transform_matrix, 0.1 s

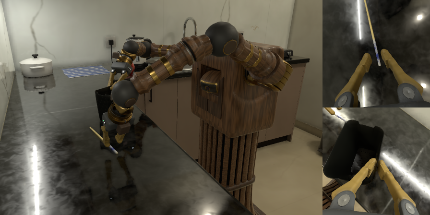R 519 -165 975, 58 40 -71, 51 -86 -7, 2. L 606 155 903, 8 -49 -87, -99 -17 0, 26. Camera 785 910 1301, -39 -85 -35, -91 42 0
right matrix: 0.637 0.508 0.581 0.519 0.322 -0.859 0.397 -0.165 0.700 -0.066 -0.711 0.975; gripper: 0.002
left matrix: 0.148 -0.986 0.083 0.606 -0.854 -0.169 -0.493 0.155 0.500 0.002 -0.866 0.903; gripper: 0.026

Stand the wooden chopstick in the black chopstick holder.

right matrix: 0.636 0.508 0.581 0.519 0.321 -0.859 0.399 -0.165 0.701 -0.067 -0.710 0.976; gripper: 0.000
left matrix: 0.148 -0.985 0.084 0.607 -0.854 -0.170 -0.493 0.150 0.500 0.001 -0.866 0.881
